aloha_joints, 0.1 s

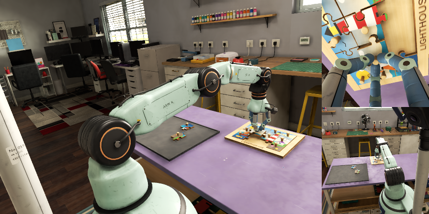R joints 98 76 30 9 74 -136, -127 -710 868, 1 -1 -100, 82 58 1, 7, tips 0 -11 146, 11 6 147, -10 6 146. Torso joints 270. Base. Camera -530 262 1379, 69 -64 -34, -71 -69 -13
[1.715, 1.332, 0.528, 0.161, 1.299, -2.373, 0.05, 0.000, -0.011, 0.146, 0.011, 0.006, 0.147, -0.010, 0.006, 0.146, 0.270, 0.000, 0.000, 0.000]

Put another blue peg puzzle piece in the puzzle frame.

[1.715, 1.339, 0.522, 0.162, 1.298, -2.374, 0.00, 0.000, -0.006, 0.144, 0.004, 0.002, 0.143, -0.004, 0.002, 0.143, 0.270, 0.000, 0.000, 0.000]
